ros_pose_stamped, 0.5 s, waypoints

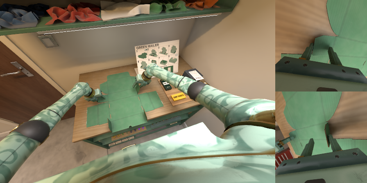R 550 -157 943, 18 45 -87, -2 -89 -46, 50. L 557 146 883, 17 -24 -96, -2 -97 24, 50. Base. Camera 97 -22 1515, 57 -18 -80, -30 -95 0
right_pose: {position: {x: 0.5501, y: -0.1572, z: 0.9432}, orientation: {x: -0.967, y: 0.033, z: -0.087, w: 0.237}}
right_gripper: {position: 0.0499}
left_pose: {position: {x: 0.5573, y: 0.1457, z: 0.8832}, orientation: {x: 0.989, y: -0.001, z: 0.084, w: 0.124}}
left_gripper: {position: 0.0500}
base: {forward: 0.0000, left: 0.0000, turn_left: 0.000}

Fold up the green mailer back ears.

right_pose: {position: {x: 0.5513, y: -0.0927, z: 0.9260}, orientation: {x: -0.963, y: 0.036, z: -0.083, w: 0.255}}
right_gripper: {position: 0.0498}
left_pose: {position: {x: 0.5577, y: 0.1397, z: 0.8956}, orientation: {x: 0.985, y: 0.002, z: 0.085, w: 0.151}}
left_gripper: {position: 0.0498}
base: {forward: 0.0000, left: -0.0002, turn_left: 0.000}
